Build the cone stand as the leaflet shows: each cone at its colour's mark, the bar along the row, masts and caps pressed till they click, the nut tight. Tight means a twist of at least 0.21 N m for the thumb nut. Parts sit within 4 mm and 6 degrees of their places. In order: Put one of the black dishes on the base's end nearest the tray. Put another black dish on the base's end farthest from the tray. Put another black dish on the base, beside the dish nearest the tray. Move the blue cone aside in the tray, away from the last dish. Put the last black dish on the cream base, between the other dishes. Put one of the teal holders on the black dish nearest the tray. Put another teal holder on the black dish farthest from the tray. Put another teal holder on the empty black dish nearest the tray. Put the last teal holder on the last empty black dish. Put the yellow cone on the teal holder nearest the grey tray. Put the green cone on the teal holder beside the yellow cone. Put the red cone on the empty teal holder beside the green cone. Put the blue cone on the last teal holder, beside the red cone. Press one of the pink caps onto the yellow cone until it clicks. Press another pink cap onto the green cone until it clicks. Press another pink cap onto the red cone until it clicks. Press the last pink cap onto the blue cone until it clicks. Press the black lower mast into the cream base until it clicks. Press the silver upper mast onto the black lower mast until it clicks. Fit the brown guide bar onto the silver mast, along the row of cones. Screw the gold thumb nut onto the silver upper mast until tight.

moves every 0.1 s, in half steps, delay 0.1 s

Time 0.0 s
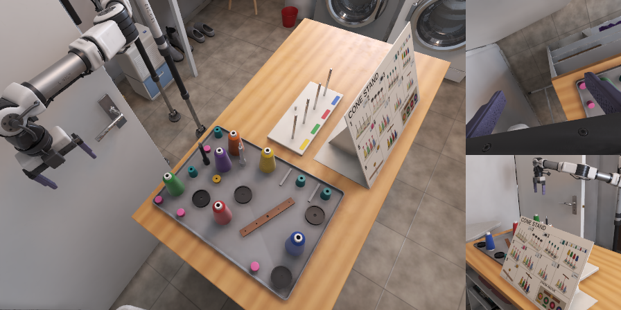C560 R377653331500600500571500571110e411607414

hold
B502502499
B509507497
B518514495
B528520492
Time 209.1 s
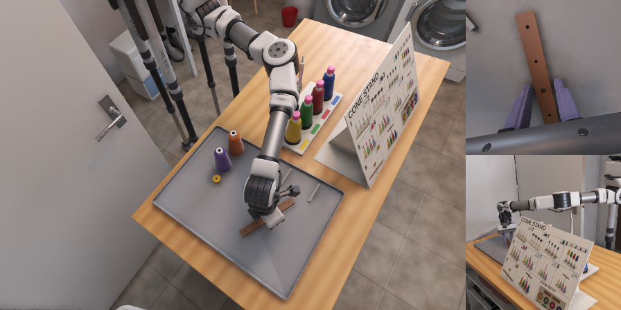C560 R505704311509599505552500415031e519630395

hold
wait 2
R500488500
R501472504
R506444516500498500500
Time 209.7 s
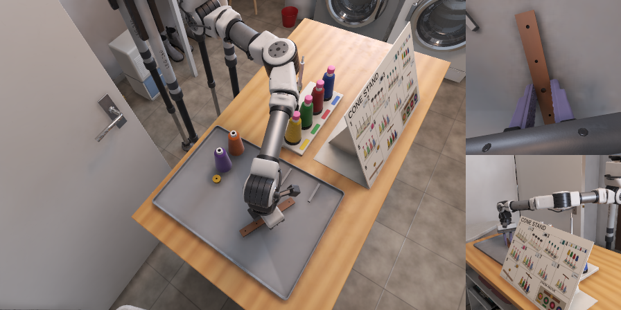C560 R505703311509599505552500415022e519630395

R510424531501496502500
R517410548501494502500
R521410563501492502500
R524414573502490499500
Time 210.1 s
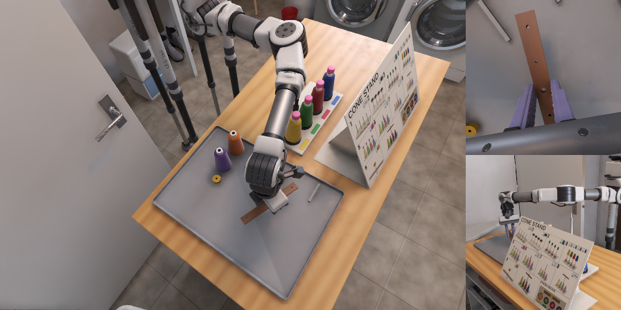C560 R507687319508600506555500416021e524621401

R525418578502490499500e543450571
R525422580501490502500e541456575
R528424584501488502500e537456579
R529426585501488502500
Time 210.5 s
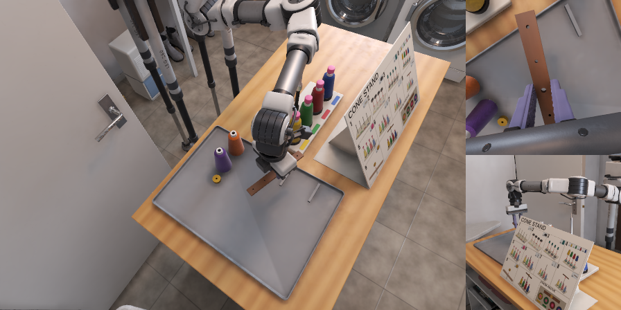C560 R512670334508600506561500420021e534611416

R529428588503488500500
R529432591503488500500
R529434591500488500500
R531436591501488502500
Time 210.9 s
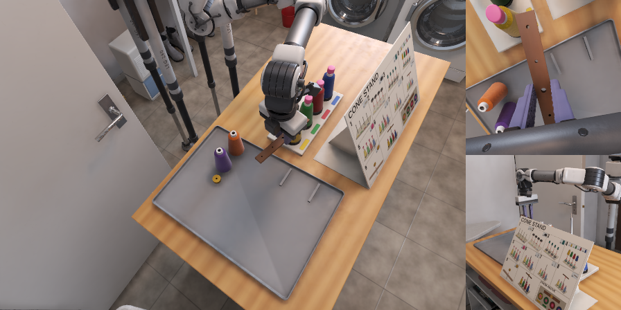C560 R518656353508599507567500426021e539601433

R531438591501488502500
R531440594501488502500e507474593
R531442597502486499500e503478594
R532444598502486499500
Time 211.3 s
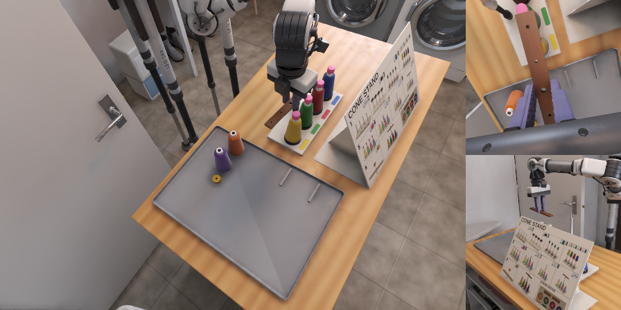C560 R525643372507600507573500432021e541594453

R532448598501486502500
R533452600501488502500
R535458601501488502500
R532470595501488502500
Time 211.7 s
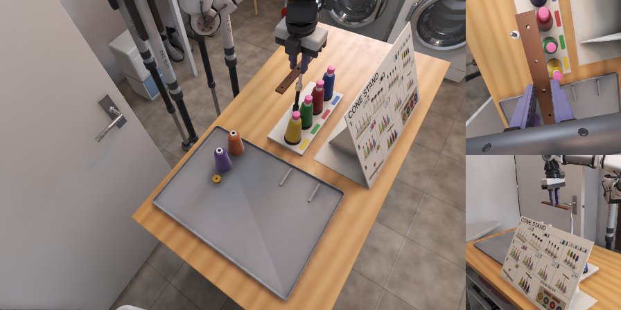C560 R530634389506599508579500438021e540590473

R529484585501488502500e496524576
R521508566500490500500e503534557
R516528544500494500500e505534543
R509534524
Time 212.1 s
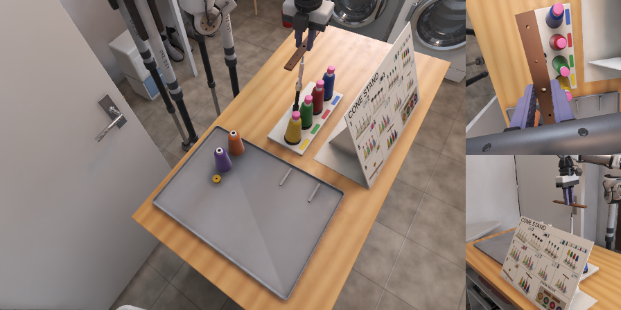C560 R536630407505600508583500445021e538594490

R504532507
R501520502
hold
R500500500
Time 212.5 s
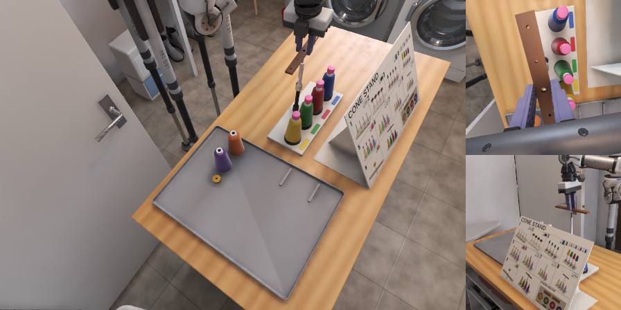C560 R537637410505599509584500446021e539597493

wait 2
R499504498500498500500
R499508498498498501500
R499514498
R500516500
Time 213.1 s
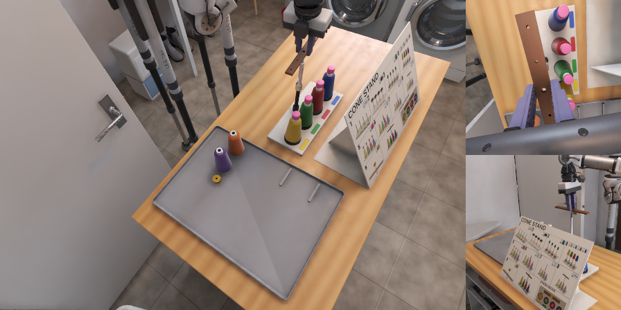C560 R537637410505600508584500446021e539598493

R500518500
R500520500
R500522500
R500522500
